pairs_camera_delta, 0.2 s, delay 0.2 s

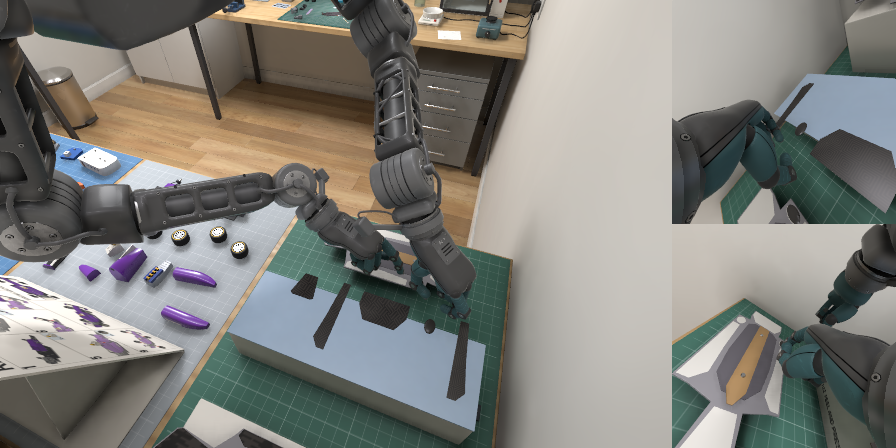R 65 85 701, 22 73 65, 86 17 -48, 0, tips 33 78 94, 28 105 123, 6 40 64, -10 38 58. L 163 131 595, 4 69 72, -68 -51 53, 11, tips 18 -29 106, 17 -66 108, 6 -44 74, -10 -40 66. Base. Camera 1470, -2 -67 -74

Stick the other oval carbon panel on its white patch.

R: position x=-52 y=-28 z=+16 rotation rx=+0.5 ry=-1.1 rz=-0.2 thumb thumb_x=+0 thumb_y=+0 thumb_z=+0 index index_x=+1 index_y=+5 index_z=-2 middle middle_x=+0 middle_y=+0 middle_z=+0 ring ring_x=+0 ring_y=+0 ring_z=+0 | L: position x=-12 y=+23 z=-21 rotation rx=-0.3 ry=-15.6 rz=-17.2 grip=+1 thumb thumb_x=+0 thumb_y=+0 thumb_z=+0 index index_x=+0 index_y=+0 index_z=+0 middle middle_x=+0 middle_y=+0 middle_z=+0 ring ring_x=+0 ring_y=+0 ring_z=+0 | base forward=+0 left=+0 turn_left=+0.0
